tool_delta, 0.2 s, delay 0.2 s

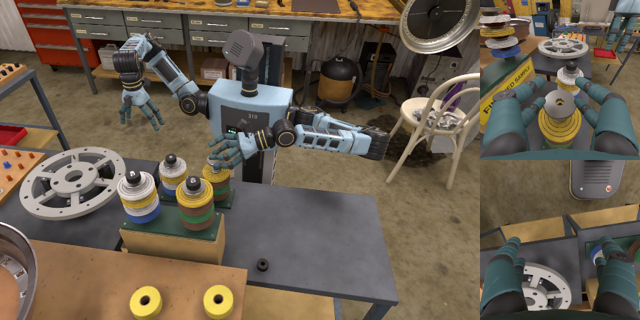R -342 625 898, 0 100 0, 96 0 -29, 112, tips 19 -66 131, 19 66 131, -19 66 131, -19 -66 131. L -73 624 720, -95 31 -9, -10 0 100, 43, tips 19 29 131, 19 -29 131, -19 -31 131, -19 31 131. Base. Camera 1610, 0 67 74, 100 -1 0

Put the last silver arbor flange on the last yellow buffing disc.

R500500500 L481500506500500500500t500500500i500500500m500521494r500479494 B500500500
